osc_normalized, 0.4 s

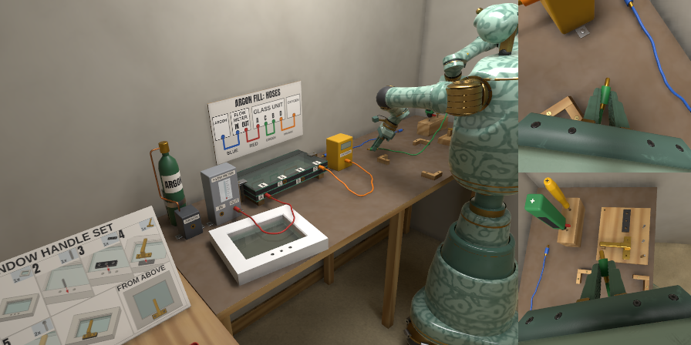R 344 -288 257, 14 -49 -86, -96 -29 1, 14. L 533 40 49, 36 34 -87, 70 -71 1, 14. Base. Camera -515 1432 749, 75 -50 -43, -58 -81 -9

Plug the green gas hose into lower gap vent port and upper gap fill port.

[0.201, 0.246, -0.076, 0.007, -0.006, 0.422, 1.00, -0.031, 0.123, 0.231, 0.001, -0.003, -0.177, 1.00, 0.000, 0.000, 0.000]
